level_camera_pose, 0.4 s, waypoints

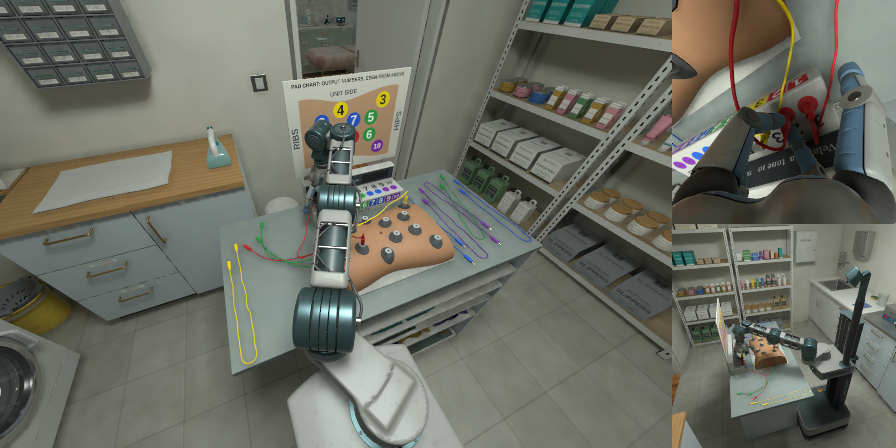R -31 586 719, 7 99 10, -59 -4 81, 5, tips 0 -10 157, 97 0 156, 0 13 158, -97 0 156. Base. Camera 1569, 0 71 70, 100 0 0
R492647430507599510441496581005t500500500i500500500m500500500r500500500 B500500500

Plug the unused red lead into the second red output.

R492650430507599510441496581000t500523485m500463472
